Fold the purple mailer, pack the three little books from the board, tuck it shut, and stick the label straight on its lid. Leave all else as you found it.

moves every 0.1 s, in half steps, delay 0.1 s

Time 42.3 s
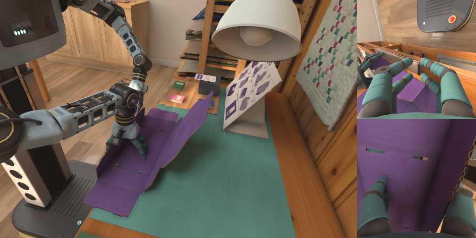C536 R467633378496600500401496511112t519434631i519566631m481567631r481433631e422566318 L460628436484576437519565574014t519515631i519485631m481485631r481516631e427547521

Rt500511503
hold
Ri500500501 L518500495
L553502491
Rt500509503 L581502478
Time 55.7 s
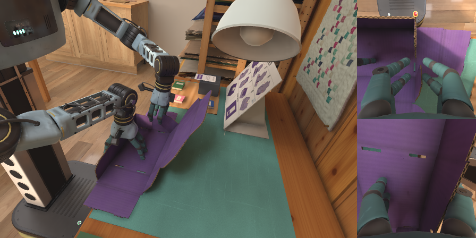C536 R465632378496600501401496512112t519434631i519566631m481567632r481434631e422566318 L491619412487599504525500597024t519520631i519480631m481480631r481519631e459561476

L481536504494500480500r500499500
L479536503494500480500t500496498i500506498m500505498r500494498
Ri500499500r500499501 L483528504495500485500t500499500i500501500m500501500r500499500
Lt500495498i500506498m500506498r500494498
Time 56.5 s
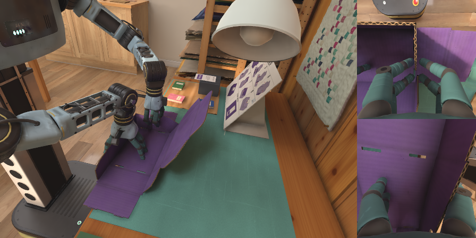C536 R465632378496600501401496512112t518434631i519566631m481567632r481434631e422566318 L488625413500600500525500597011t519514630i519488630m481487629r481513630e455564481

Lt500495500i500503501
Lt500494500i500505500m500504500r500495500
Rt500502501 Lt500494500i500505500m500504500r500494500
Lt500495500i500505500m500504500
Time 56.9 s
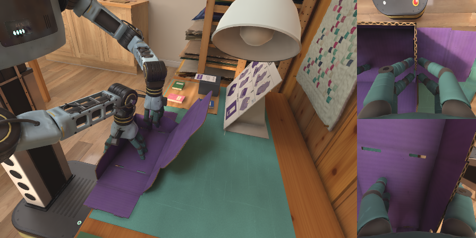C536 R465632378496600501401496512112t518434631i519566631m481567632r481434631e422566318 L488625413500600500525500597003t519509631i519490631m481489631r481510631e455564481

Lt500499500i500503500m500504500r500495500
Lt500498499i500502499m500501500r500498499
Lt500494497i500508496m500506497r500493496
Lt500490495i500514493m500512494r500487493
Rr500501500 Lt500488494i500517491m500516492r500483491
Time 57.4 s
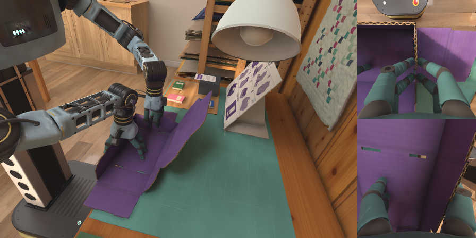C536 R465632378496600501401496512112t519434631i519566631m481567632r481434631e422566318 L488625413500600500525500597000t519507631i519492632m481491631r481507631e455564481

Lr500484492
Rt500503501 Lt500489495
hold
Ri500499500 Lt500490495i500516492m500514493r500486493
L497506498t500491496i500515493m500513494r500487494
L492514497i500514493m500512494r500488494
L490520494i500513494
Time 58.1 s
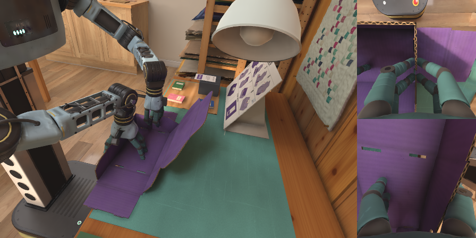C536 R465632378496600501401496512112t519434631i519566631m481567631r481434631e422566318 L488626413500600500525500597000t519506631i519492631m481492630r481506631e455564481

L487524491500500500500t500492497m500511495r500489495
Rt500502501 L487530487i500512495
L487532482
Ri500501500 L490532479i500511495m500510495
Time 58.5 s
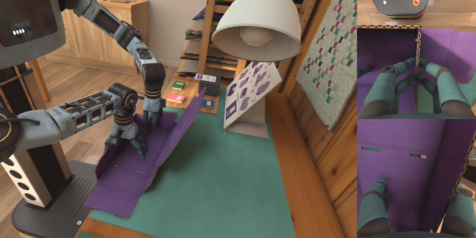C536 R465632378496600501401496512112t519434631i519565631m481567631r481434631e422566318 L486627411500600500525500597000t518507631i519493630m481492630r481506631e455565480

L492532479
Rr500501501 L494534484
L496534488
L496534491
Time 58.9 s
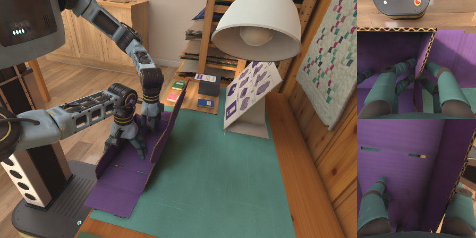C536 R465633378496600501401496512112t519434631i519566631m481567632r481433631e422566318 L485630409500600500525500597000t518509632i519495629m481491630r481506631e454566477

L498530492
Rr500502501 L499528494
Rt499503502 L499528494i500508497
Rt499504502
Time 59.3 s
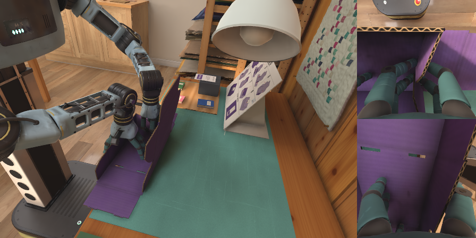C536 R465633378496600501401496512112t519433631i519566631m481567631r481433631e422566318 L485632408500600501526499597000t518510631i519496629m481491630r481506631e454567476

hold
Rr500503501
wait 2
R497492498500500500500t500506502i500493503m500493502r500508503 L499528494496498500500
R489472498499500494500t500516504i500477506m500477505r500523506 L499528494493498500500
R487456499500500493500t500527505i500459505m500459504r500541505 L499526494491498499500
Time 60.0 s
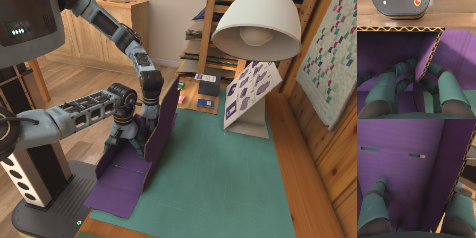C536 R465632378496600500401496512112t519434632i519565631m481566632r481434631e422566318 L485632408499600501526499597000t518509631i519496629m481491630r481506631e454567476

R488446500t500530503i500452500m500452500r500548500 L498526496491498499500
R490446496501502498500t500524500i500461496m500461496r500539496 L498526496490498501500
R490446496500504500500t500485495i500523494m500522494r500478494 L499526494490498501500
R494446494499508502500i500519497m500522498r500477498 L498526496490500501500
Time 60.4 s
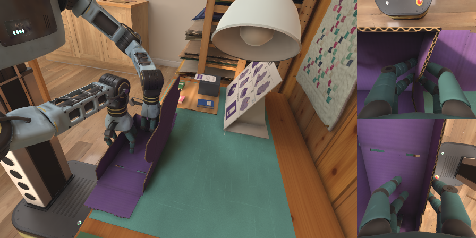C536 R463624378501600500401500512043t518466636i519525636m481521635r481480635e421564314 L485632408499600497526503597000t518509631i519495629m481491630r481506630e454567478

R493448496499510502500t500515497i500493496m500496497r500504497 L498526496491500499500
R493454496499512502500t500520498i500490497m500492497r500508497 L498526496490500501500
R492462495502512501500t500498499i500508498m500508498r500492498 L498526496
R491472492502514501500t500482498i500522498m500522498r500478498 L498526496490498501500
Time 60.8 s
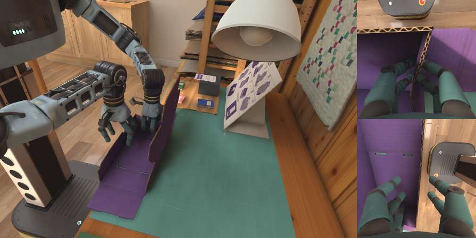C536 R461615378500600500402501518044t519468634i519528633m481528633r481472633e422562312 L485632408498600493526507596000t518508631i519494630m481490631r481505630e453567479

R489482491502516501500t500502498i500501498m500501498r500499498
R488490490502520501500t500501498i500503498m500503498r500497498 L498526496490498501500
R487496487504522500500t500500499i500502499m500502499r500498499 L498526496490498501500
R483500482507528500500 L498524496490498501500
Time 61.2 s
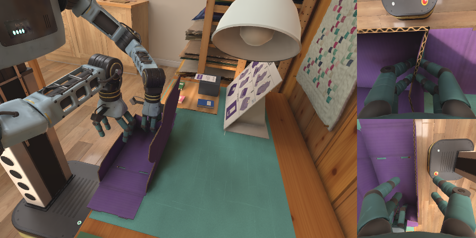C536 R459611377500600500404500527060t519462632i519538631m481538631r481462631e421562311 L485632408497599490525511596000t518507630i519493630m481490631r481505630e453567481

R482502476512532500500t500498500i500502500m500502500r500498500 L498524496492500502500
R478502474514538500500 L498524496493500500500
R478500472518542502500t500504500i500496500m500496500r500504500 L498524496493498500500
R477500469521544501500t500507500i500489500m500488500r500512500 L498524496490498501500
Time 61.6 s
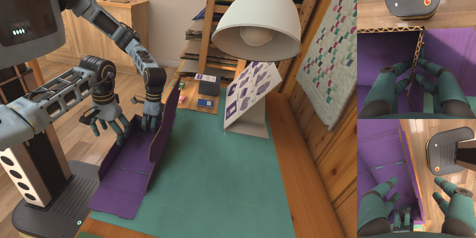C536 R456610374501600506410499544070t519457631i519543631m481543631r481457631e415563306 L485632409495599485526515595000t518507630i519493631m481490631r481505630e452567483

R477500466521546501500t500504500i500496500m500495500r500505500
R475502465521546501500t500504500i500494500m500493500r500506500 L498524496490500501500
R475502465522546502500t500513498i500482497m500482497r500517497
R476502468521544504500t500503500i500495500m500495500r500505500 L496524495492498502500
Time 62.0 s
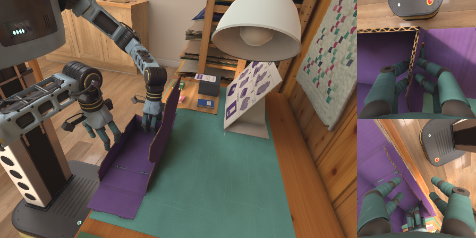C536 R452610369504598517425492566058t519462631i519536631m481536631r481464631e405563298 L485632409494598481525519595000t518506630i519492631m481490631r481505630e451567484

R477502469522542507500t500511498i500483497m500484497r500517497 L496522495492498502500
R481502471521538508500t500499501i500505501m500505501r500495501 L496522495492498502500
R482504472520536510500i500502501m500502501r500498501 L498522496492498502500
R480506475520536510500t500499501m500506501r500494501 L498522496492498502500
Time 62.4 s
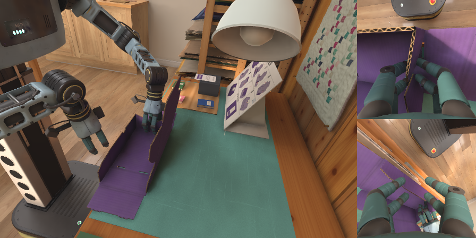C536 R448610364507596528445481581035t519472630i519523630m481523630r481477630e393559291 L485632409493597478525523594000t518506630i519492631m481489631r481505630e450567486

R480510475520536510500i500500501m500501500r500499500 L498522496493498500500
R482516476521536511500t500507499i500490498m500491498r500510498 L496522495493500500500
R482520476521534511500t500505500i500495500m500496500r500504500 L497522493493500500500
R483524478523534512500t500505500i500497500m500497501r500503501 L497520493492500502500
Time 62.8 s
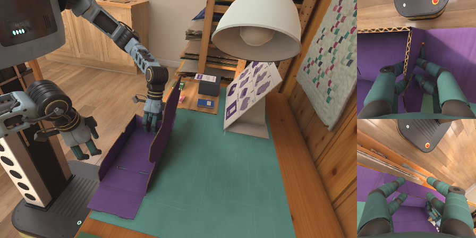C536 R444611360509592537464468588039t519472631i519526631m481527630r481473631e384555287 L485632409493596474524527593000t518505630i519491631m481489631r481504629e450567487

R483526478523534512500t500507498i500490497m500491498r500509498 L498520496492498502500
R483530478524536515500t500504500i500498500m500498500r500502500 L498520496492498502500
R482532476524536515500t500507498i500489497m500490497r500510497 L498520496492498502500
R483534478525534516500t500502501i500500501m500499501r500501501 L498520496492500502500
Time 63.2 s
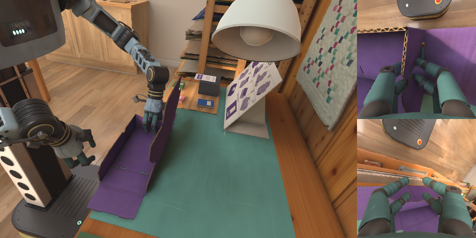C536 R441615357511587548486454588023t519479630i519518630m481519630r481481630e377550284 L485632409492595470524531592000t518504629i519490632m481489631r481504629e449567488

R483536478525534516500t500504499i500494499m500493499r500507499 L498520496492500502500
R485538479525534516500t500511496i500483493m500483493r500517493 L496520495493500500500
R484536480525532516500t500501500i500499500m500499500r500501500 L497518493493498500500
R490526486519524512500t500509497i500487495m500487495r500513495 L497518493
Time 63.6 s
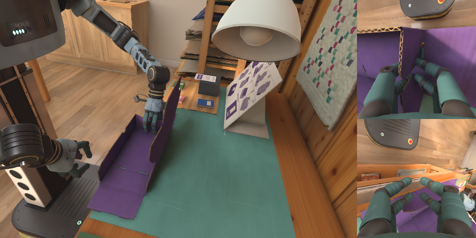C536 R438621353514581557508441580011t519485629i519512629m481512628r481488629e373546283 L485632409491594466524535590000t518504629i519490632m481489631r481504629e448567489

Rt500496503i500509504m500508504r500492504
R500506496t500503499i500495499m500495499r500505499
Rt500495503i500510504m500508504r500492504
Ri500507503m500506503r500494503
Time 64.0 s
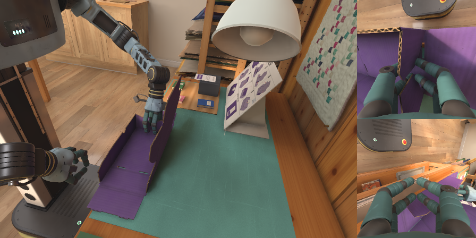C536 R437624351517576562519436574005t519488629i519509628m481509628r481491628e371545282 L485632409491593464524537590000t518504629i519490632m481489631r481504629e448567490

hold
hold
R502500501
R503502502r500499500
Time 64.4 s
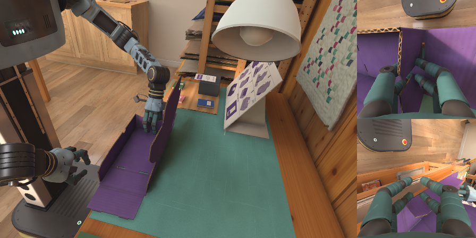C536 R437624351517577562519436574014t519485631i519515631m481515631r481485631e371545282 L485632409491593464524537590000t518504629i519490632m481489631r481504629e448567490

hold
hold
hold
R528518489
R556532483
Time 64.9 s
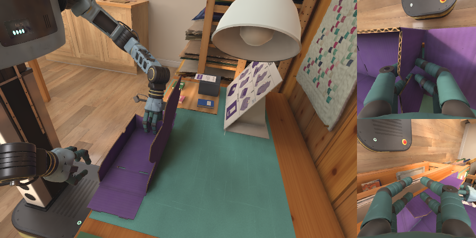C536 R437624352517577562519436574015t519485631i519515631m481515631r481485631e371546283 L485632409491593464524537590000t518504629i519490632m481489631r481504629e448567490

R585532483
R596516490
R598504503
R591498518
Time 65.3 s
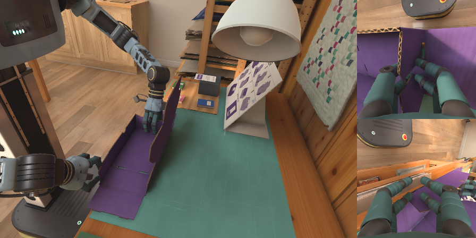C536 R449629349516576563519435574015t519485631i519515631m481515631r481485631e377555287 L485632409491593464524537590000t518504629i519490632m481489631r481504629e448567490

R576496541m500501500
R561496560498498499500m500502500
R543500575498490499500
R529502578498480499500m500505502
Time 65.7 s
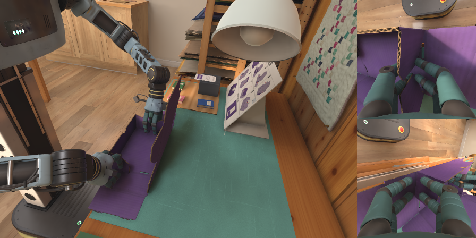C536 R462629354516577562519436574013t519485631i519513630m481512630r481485631e387563292 L485632409491593464523537590000t518503629i519489632m481489631r481504629e448567490

R512504581499480502500i500510504m500508503
R499506573496484502500i500513504m500504501
R489502543i500510503m500501500
R492500521498496499500m500499500
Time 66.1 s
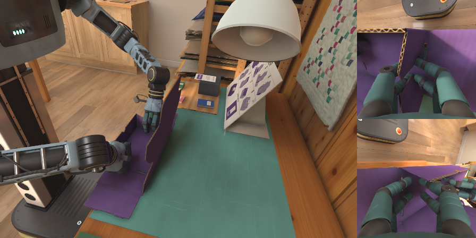C536 R465629367509577564511436576013t519485631i519514631m481517631r481485631e394568299 L485632409491593464524538590000t519502629i519488632m481488631r481502629e447567490

Ri500506501m500499500
hold
hold
hold
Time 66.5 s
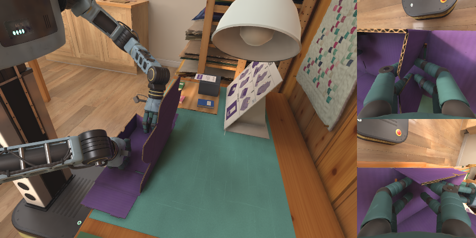C536 R465629369508577563510436576016t519485631i519516631m481516631r481485631e395569299 L485632408491593464524537590000t518502629i519488632m481488631r481502629e447567490

hold
R498500496i500504501
R501500472500506500500
R503500443503514499500
R493494410503518499500i500502500
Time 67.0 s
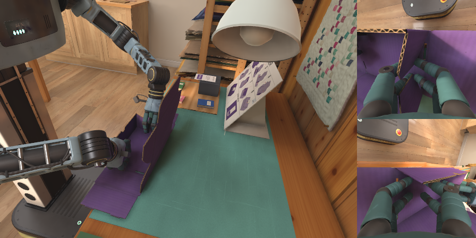C536 R465629367509577563511436576018t519485631i519519632m481516631r481485631e395568299 L485632408491593464524538590000t518502629i519488632m481488631r481502629e447567490

R482486391500520500500i500499500
R484480383500514500500i500498500 L498516499
R502478385500510500500i500496499
R535478389500504500500
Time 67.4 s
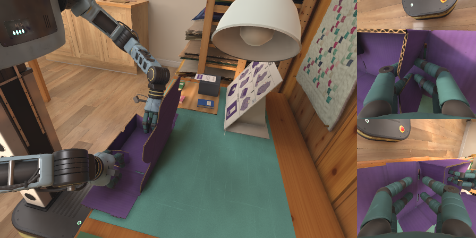C536 R463626349516577562518436574018t519485631i519519632m481516631r481485631e386562292 L485632408491593464524538590000t518502629i519488632m481488631r481502629e447567490

R566480397
R590486415
R599492435
R573498464
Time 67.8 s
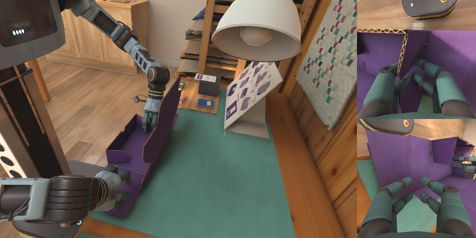C536 R473623332516576563519435574016t519485631i519516631m481516631r481485631e390560291 L485632408491593464524538590000t518502629i519488632m481488631r481502629e447567490

R539500484
hold
hold
hold
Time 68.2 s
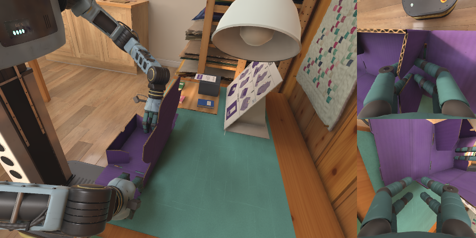C536 R480623329516576562519435574015t519485631i519516631m481516631r481485631e398561294 L485632408491593464524538590000t518502629i519488632m481488631r481502629e447567490

R541506491
R577512490
R590526519
R569536556
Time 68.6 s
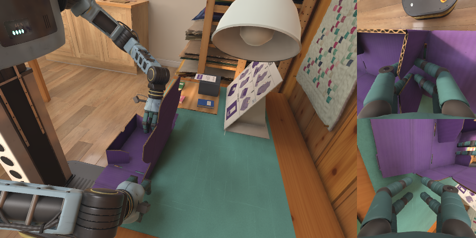C536 R488624327516576563519435574015t519485631i519516631m481516631r481485631e403562297 L485632408491593464524537590000t518502629i519488632m481488631r481502629e447567490

R517532570e522514526
R471518564
R431508553
R417502552
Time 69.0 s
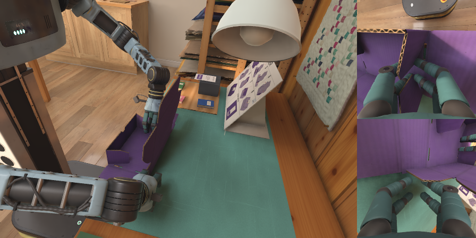C536 R491629338516577562519436574015t519485631i519516631m481516631r481485631e410564303 L485632408491593463524538590000t518502629i519488632m481488631r481502629e447567490

R429498559
R450496570
R474496581502504501500
R493500586502508501500
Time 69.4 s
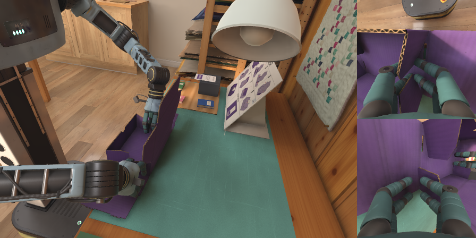C536 R479629348517577562519436574014t519485631i519515631m481516631r481485631e399566298 L485632408491593464524538590000t518502629i519488632m481488631r481502629e447567490

R509502579502514501500
R522502569500518500500m500504501
R530502550498516499500
R529500533498512499500m500505501
